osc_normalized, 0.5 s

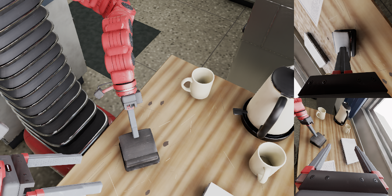R 639 -305 1151, 47 68 -57, 88 -28 40, 80. L 571 -76 871, 47 -38 -80, -62 50 -61, 0. Camera 832 -375 1617, -34 47 -81, 82 57 -1

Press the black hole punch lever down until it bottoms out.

[0.000, 0.002, 0.000, 0.000, 0.000, 0.000, -1.00, 0.010, -0.004, 0.015, 0.000, 0.000, 0.000, 0.99]
